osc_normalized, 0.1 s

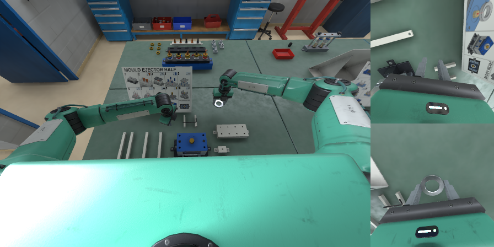R 634 -242 86, 1 0 -100, 0 -100 0, 59. L 500 74 86, 10 -7 -99, 91 -40 12, 30. Base. Head -2 61. Camera 122 -2 745, 48 -1 -88, -3 -100 0

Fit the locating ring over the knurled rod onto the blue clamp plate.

[-0.130, 0.096, 0.048, 0.000, 0.000, 0.000, 0.10, -0.043, 0.166, 0.049, 0.011, 0.012, -0.167, 0.46, 0.000, 0.000, 0.000, 0.000, 0.000]
